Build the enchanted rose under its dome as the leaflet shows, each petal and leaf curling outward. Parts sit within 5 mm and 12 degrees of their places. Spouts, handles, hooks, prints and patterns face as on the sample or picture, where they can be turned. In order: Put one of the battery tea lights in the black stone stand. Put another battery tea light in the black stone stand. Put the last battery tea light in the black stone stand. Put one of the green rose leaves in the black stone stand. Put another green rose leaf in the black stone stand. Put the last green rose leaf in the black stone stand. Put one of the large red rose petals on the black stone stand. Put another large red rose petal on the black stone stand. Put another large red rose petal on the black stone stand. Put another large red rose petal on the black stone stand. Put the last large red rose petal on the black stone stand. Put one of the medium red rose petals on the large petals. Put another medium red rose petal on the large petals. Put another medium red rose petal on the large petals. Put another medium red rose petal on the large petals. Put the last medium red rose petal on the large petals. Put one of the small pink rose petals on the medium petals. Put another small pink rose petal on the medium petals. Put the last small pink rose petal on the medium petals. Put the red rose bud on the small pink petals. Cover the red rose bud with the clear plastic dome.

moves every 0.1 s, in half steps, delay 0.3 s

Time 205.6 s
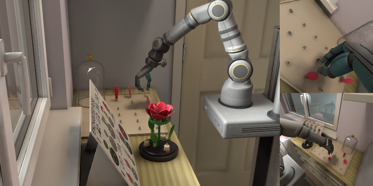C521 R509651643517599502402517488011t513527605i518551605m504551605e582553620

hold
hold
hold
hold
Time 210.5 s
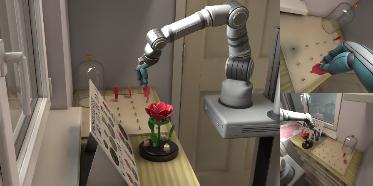C521 R507624585514598490449516585000t512535605i517544605m504545605e589554590

R550484383505568507500
R543536418
R531572455
R520580486501502498500
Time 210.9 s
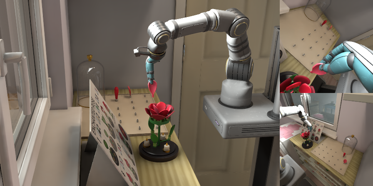C521 R513612564503599488492512599000t512535605i517544605m504545605e587561579

R512564500
R506536501500496500500
hold
hold
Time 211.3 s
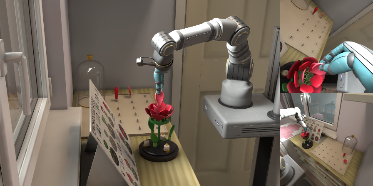C521 R519621553499600490509510599000t512535605i517544605m504545605e587566572

hold
hold
hold
R498500503
